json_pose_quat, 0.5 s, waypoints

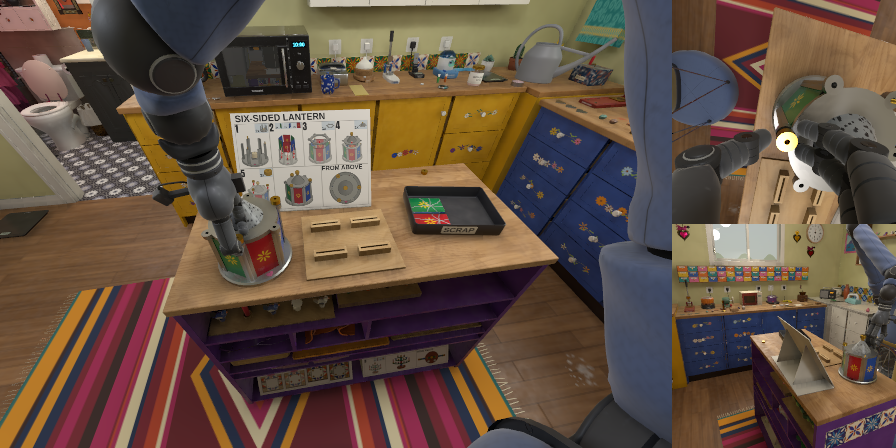R 541 117 166, 11 -1 -99, 99 12 11, 28, tips 0 -26 177, 15 24 178, -15 24 178. Camera 137 -17 554, 72 -13 -68, -18 -98 0
{"arm": {"position": [0.541, 0.117, 0.166], "rotation": [0.044, 0.662, 0.748, 0.035], "gripper": 0.028, "thumb": [0.000, -0.026, 0.177], "index": [0.015, 0.024, 0.178], "middle": [-0.015, 0.024, 0.178]}}

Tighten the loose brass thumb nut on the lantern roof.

{"arm": {"position": [0.541, 0.118, 0.167], "rotation": [0.041, 0.725, 0.687, 0.038], "gripper": 0.014, "thumb": [0.000, -0.019, 0.176], "index": [0.015, 0.019, 0.177], "middle": [-0.015, 0.017, 0.177]}}
